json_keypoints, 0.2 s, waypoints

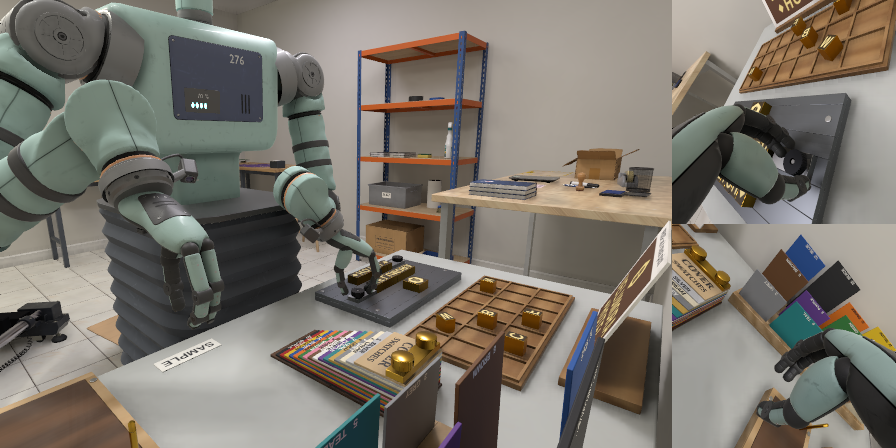R 380 -252 143, 1 0 -100, 100 0 1, 33, tips 12 16 104, 18 62 105, 4 62 105. L 320 94 38, 0 0 -100, -58 -82 0, 31, tips 13 -18 104, 20 -61 105, 6 -61 105. Base. Camera 714 -420 303, -64 74 -22, 76 65 0
{"right": {"points": [379.0, -252.5, 262.6, 352.9, -251.9, 142.5, 406.4, -252.0, 142.8], "thumb": [12.3, 16.1, 104.2], "index": [18.2, 62.2, 104.9], "middle": [3.6, 62.2, 104.8]}, "left": {"points": [320.9, 94.2, 157.7, 305.7, 73.1, 37.8, 335.0, 114.6, 37.5], "thumb": [12.8, -17.6, 104.1], "index": [20.1, -61.1, 105.1], "middle": [5.6, -60.8, 104.9]}, "base": [0.0, 0.0, 0.000]}

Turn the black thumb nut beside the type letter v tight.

{"right": {"points": [380.8, -250.7, 262.4, 354.3, -250.3, 142.3, 408.1, -250.4, 142.5], "thumb": [12.4, 15.9, 104.3], "middle": [3.6, 61.5, 104.7]}, "left": {"points": [321.4, 94.5, 157.0, 307.2, 73.9, 36.9, 336.4, 115.2, 37.0], "thumb": [12.7, -17.6, 104.1], "index": [20.3, -60.8, 105.1], "middle": [5.6, -60.7, 104.9]}}
